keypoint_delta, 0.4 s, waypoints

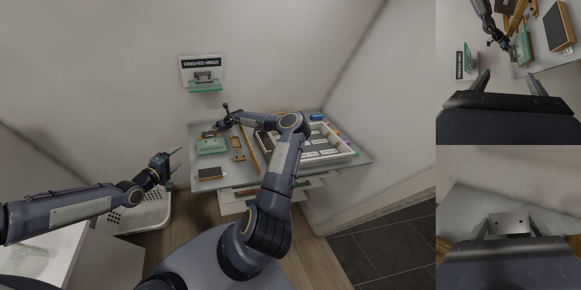R 14 624 748, -40 71 58, 83 0 56, 90. L -165 482 370, 45 28 85, -14 96 -25, 80. Base. Head -29 48. Camera 654, 0 74 67, 100 0 0

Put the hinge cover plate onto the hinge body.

R530421444520500527517501494 L500500499 B500500500
